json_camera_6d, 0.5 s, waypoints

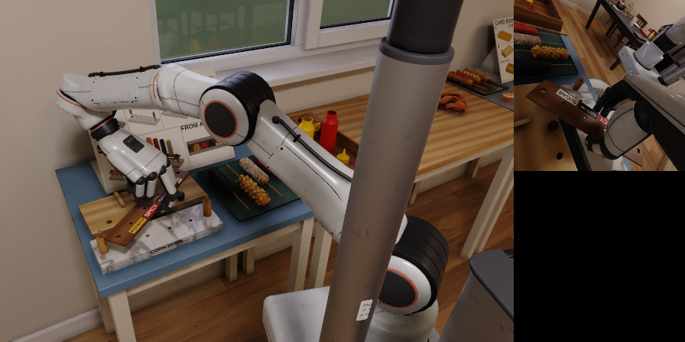R -259 69 1023, -5 82 57, 94 23 -25, 51, tips 22 30 176, 33 102 178, 9 103 178, -14 61 80, -31 59 72. Base. Camera 749, 4 -82 -56
{"arm": {"position": [-0.259, 0.069, 1.023], "rotation": [0.336, -0.523, 0.783, 0.940, 0.232, -0.248], "gripper": 0.051, "thumb": [0.022, 0.030, 0.176], "index": [0.033, 0.102, 0.178], "middle": [0.009, 0.103, 0.178], "ring": [-0.014, 0.061, 0.080], "little": [-0.031, 0.059, 0.072]}, "base": [0.000, 0.000, 0.000]}

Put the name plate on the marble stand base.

{"arm": {"position": [-0.244, 0.073, 0.993], "rotation": [0.800, -0.305, 0.516, 0.598, 0.476, -0.645], "gripper": 0.035, "thumb": [0.023, 0.045, 0.173], "index": [0.032, 0.095, 0.176], "middle": [0.009, 0.095, 0.176], "ring": [-0.014, 0.061, 0.079], "little": [-0.030, 0.059, 0.072]}, "base": [0.000, 0.000, 0.000]}
